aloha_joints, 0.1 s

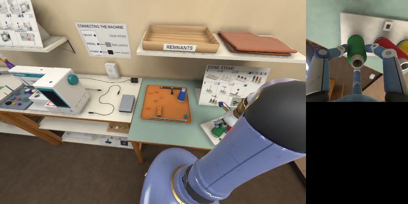R joints 2 6 -37 126 10 46 41, 344 -204 908, 9 0 -100, 4 -100 0, 39, tips 0 -29 146, 23 13 146, -23 14 146. Torso joints 449. Base. Camera 17 160 1469, 64 7 -77, 11 -99 0
[0.039, 0.099, -0.654, 2.202, 0.169, 0.799, 0.722, 0.27, 0.000, -0.029, 0.146, 0.023, 0.013, 0.146, -0.023, 0.014, 0.146, 0.449, 0.000, 0.000, 0.000]

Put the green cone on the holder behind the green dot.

[0.038, 0.100, -0.655, 2.203, 0.169, 0.798, 0.732, 0.18, 0.000, -0.030, 0.146, 0.022, 0.013, 0.146, -0.022, 0.014, 0.146, 0.449, 0.000, 0.000, 0.000]
